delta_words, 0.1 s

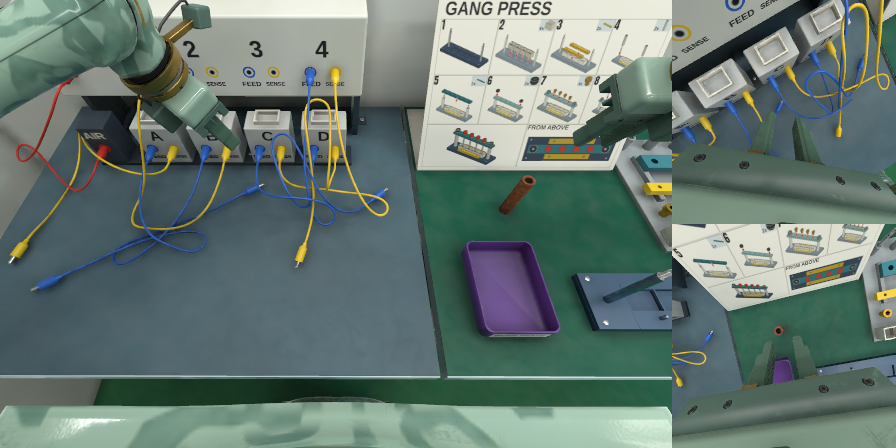R 340 296 312, 0 94 35, 100 0 0, 26. L -172 347 366, 23 94 24, 73 0 -68, 26. Base. Head 0 59. Camera 508, 0 86 51, 100 0 0

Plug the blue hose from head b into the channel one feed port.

R right 0 L right 5 down 49 near 2 cw 7
